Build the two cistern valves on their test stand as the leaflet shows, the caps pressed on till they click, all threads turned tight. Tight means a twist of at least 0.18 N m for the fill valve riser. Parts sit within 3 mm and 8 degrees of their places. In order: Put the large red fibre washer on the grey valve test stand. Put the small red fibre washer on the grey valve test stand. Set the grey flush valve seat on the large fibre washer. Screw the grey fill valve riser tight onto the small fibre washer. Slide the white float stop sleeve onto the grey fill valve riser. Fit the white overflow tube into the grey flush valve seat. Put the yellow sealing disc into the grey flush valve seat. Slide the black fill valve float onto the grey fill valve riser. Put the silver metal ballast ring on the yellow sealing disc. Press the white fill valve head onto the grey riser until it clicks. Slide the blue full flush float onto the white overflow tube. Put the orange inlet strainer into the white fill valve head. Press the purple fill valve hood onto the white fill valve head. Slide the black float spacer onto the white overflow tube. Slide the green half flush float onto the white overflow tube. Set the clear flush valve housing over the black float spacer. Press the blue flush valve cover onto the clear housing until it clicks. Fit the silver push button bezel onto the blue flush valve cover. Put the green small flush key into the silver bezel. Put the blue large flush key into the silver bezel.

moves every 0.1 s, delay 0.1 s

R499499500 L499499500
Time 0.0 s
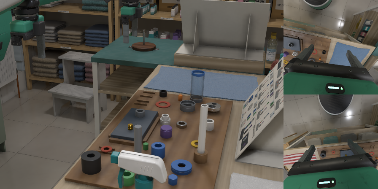C523 R421587520500600500525500597110e389545433 L489596627500600500524500597110e440554705

B504501499
B513502498
B525505497
B536507495
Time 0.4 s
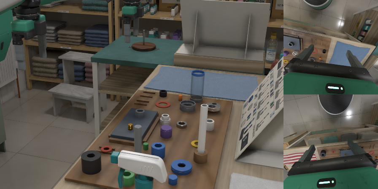C523 R423587519500600500525500597110e391545433 L492596626500600500525500597110e442554704

B545509493
B550509493
B551509493
B547509493
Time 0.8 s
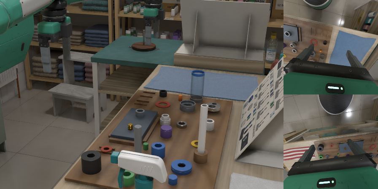C523 R443588516500600500527500596110e406545431 L514597621500600500527500596110e462554701

B541508494
B532506495
R496499500 B520504497
hold
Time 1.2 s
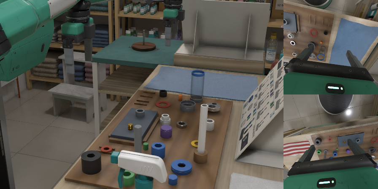C523 R458587513500600500529500596110e421544428 L530597618500600500528500596110e482553698

hold
hold
L499499499
hold
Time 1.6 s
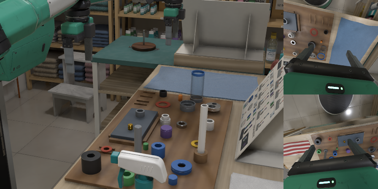C523 R457587513500600500529500596110e423544428 L530596618500600500528500596110e484553698

hold
hold
hold
hold
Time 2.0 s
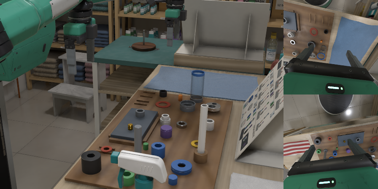C523 R458588513500600500529500596110e423545428 L531596617500600500528500596110e484554697

hold
R501499499500502500460 L499495498500498500464
R504501497500505500460 L497494494500494500500
R508514494500510500460 L494505486500486500500
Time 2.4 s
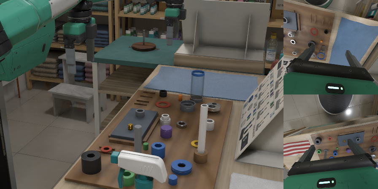C523 R458587513500600500531500595100e423545428 L531595617500600500526500597093e484553697

R512531491500514500461 L491520479500478500500
R515546489501518500500 L490534473500472500500
R517552488501519499500 L489541470500469500500
R517555488500519499500e498526498 L489547469500468500500e516515481
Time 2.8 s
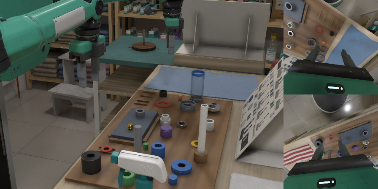C523 R464602509499600500551500586050e422551427 L528605608500600500493500600074e488556693

R516555488500519499500e499525498 L489550470500468499500e514517477
R515556489500518499500e499526500 L489552471500469499500e514521478
R514555490500517499500 L489552472500470500500e513523477
R512551492500515499500 L491549476499474500500e511522477
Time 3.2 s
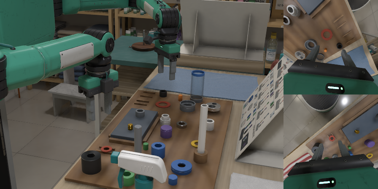C523 R471626504500600500572500570050e421562426 L524627595500600501449499586074e494563684

R510544494500512499500 L493544482499480499500
R505532496500507499500 L495532490500488499500
R501519499 L497520496
R500508500 L499508499
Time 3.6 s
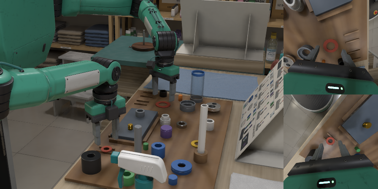C523 R475643502500600500581500559050e422572427 L521644588500600501430500571074e497572676

L499502501499500500500
hold
hold
L499499500
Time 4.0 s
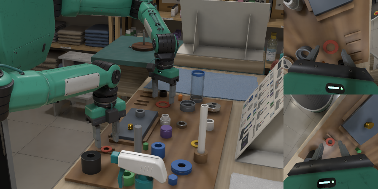C523 R475644502501600500581499559050e422573427 L521645588500600500430500571074e497573677

hold
R498499500
L498498500
hold
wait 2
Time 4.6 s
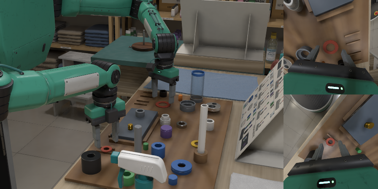C523 R475644502501600500581499559050e422572427 L521645588500600500430500571074e497573677

L499505500
L500510500500500499500
L500513500
L500510500
L499506501
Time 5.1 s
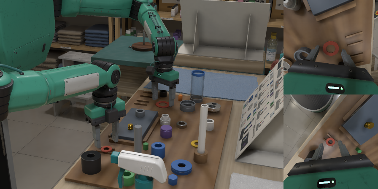C523 R475644502501600500581499559050e422572427 L521649588501600500430501571074e497574676

hold
hold
hold
L499499500500500500460
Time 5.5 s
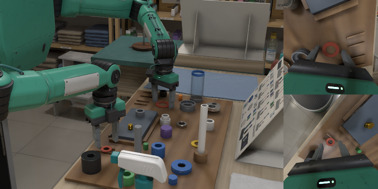C523 R475644502501600500581499559050e422572427 L521650588501600500430501571074e497575676

L499499500500500500460
L499499500500500500460
L499499500500500500490
L499495500500500500490
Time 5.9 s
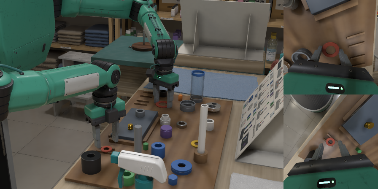C523 R475644502501600500581499559050e422572427 L521650588501600500430500571057e497575676

L499487500500500500490
L494478493
L486471480
L478470467501499500500e513489473
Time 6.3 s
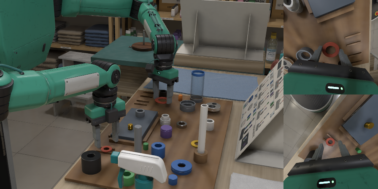C523 R475644502501600500581499559050e422572427 L519642584501600500430501571057e498573674

R499499500 L473473457e516489462
L469480452e516493456
L468486451
L470493454
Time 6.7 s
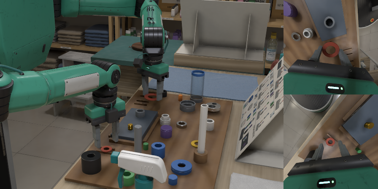C523 R475644502501600500581499559050e422573427 L509634568501600501429500570057e503569662

L474502460499499500500
L481511473
L490514487
R499499501 L497511497
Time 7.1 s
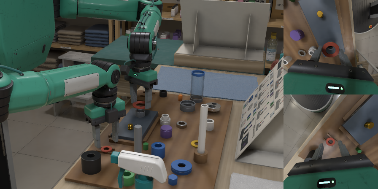C523 R475644502501600500581499559050e422573427 L500636553501600501428500570057e507572646

hold
L500501502
hold
hold
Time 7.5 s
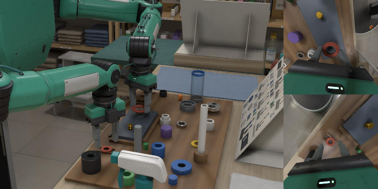C523 R475644502501600500581499559050e422573427 L500639552501600500428500570057e506574645

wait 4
R499500501500501500500
R499501501 L499500501
R499503501 L499502501
R498503501 L499504501
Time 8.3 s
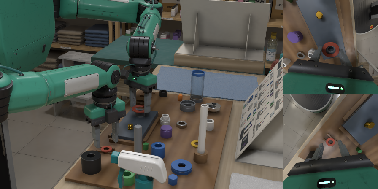C523 R475644502501600500581499558050e422573427 L500639552501600500428500570057e506574645

R498503501 L500505501
R499503501 L500505501e500499499
R500503500 L499505501e500499499
R500503500 L499505501e500501499
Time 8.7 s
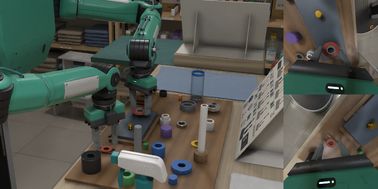C523 R475646502501600500581500558050e422574427 L500641553501600500428500570057e506574645

R499503501 L499505501e499506498
R499503501 L499504501e499505498
R500503501 L499505501
R499503501 L499506501
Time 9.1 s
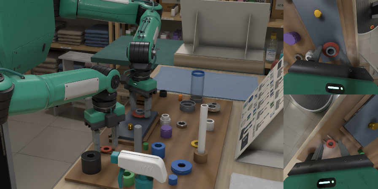C523 R475648502501600500581499558050e422574427 L500644553501600500428500570057e506576645

R499502501
L499501501
L499500501
hold
hold
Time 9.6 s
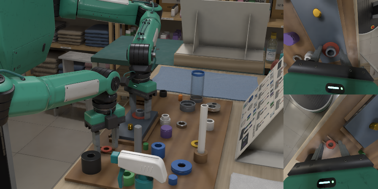C523 R475649502501600500581499558050e422575427 L500645553501600500428501570057e506576645

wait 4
R499499502500500500460 L499500501500500500517
R499499502500500500460
R500499501500500500462 L499499501
hold
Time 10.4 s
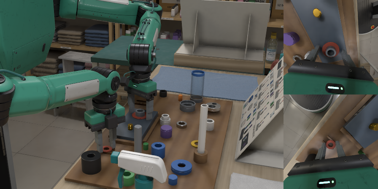C523 R475649502501600500581499558033e422575427 L500645553501600500428500570074e506576645

R499495501 L500495501
R499487501 L502486502
R502479505500506500500 L512478508
R508474513500516500500 L527475518
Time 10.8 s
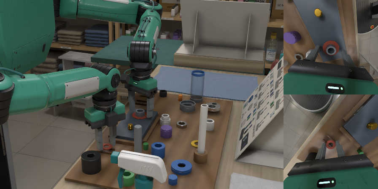C523 R475646502501600500582499558033e422574427 L501641553501600500428501570074e506575645

R513475521500524500500 L542478526
R516479526500528500500 L552484532500501501500e497486525
R517485527500530501500e528498519 L555491534
R518488526500530500500e528498521 L556495534
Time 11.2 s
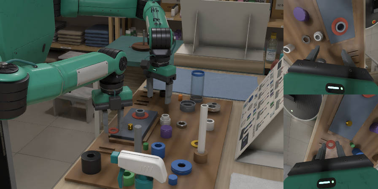C523 R482636512500600500598500520033e432572434 L522633566500600500429500570074e505568657

R517491526500530500500e526499521 L553501532
R516495526500531500500e524504521 L549509529
R516500525500530500500e522504520 L536514522
R515506523500528500500e520509521 L519517512
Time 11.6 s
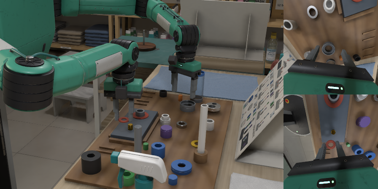C523 R488633522500600500598500481033e440572440 L541635577499600500429499570074e503568662

R510511517500521499500e514509516 L506513504
R504514509501510499500e507510510 L500506500
R500511502501503499500
hold
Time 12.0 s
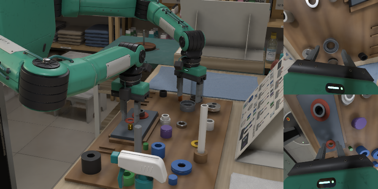C523 R492638528500600500591500458033e446575447 L544640580500600500429500570074e503570662

hold
hold
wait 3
L498498499
hold
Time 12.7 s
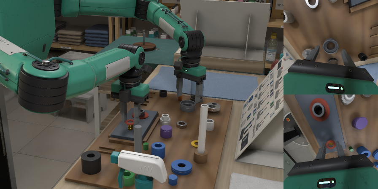C523 R492639528501600501591500458033e446576447 L544640579500600500429500570074e503570662

hold
hold
R499500499 L499500500
L498502500
L498504500
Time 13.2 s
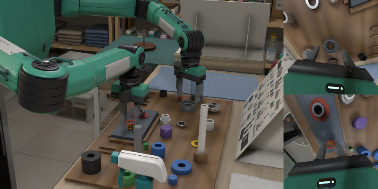C523 R492639527501600501591500458033e445576447 L544641579500600500429500570074e503571662

R499501500 L498504500
R499503500 L499504500
R498503500 L499504500
R498503500 L499504500
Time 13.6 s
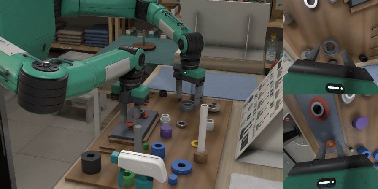C523 R492640527501600501591500458033e445576447 L543642579500600500429500570074e503571662

R499503500 L499503500
R499503500 L499503500
R499504500 L499503500
R499504500 L499504500
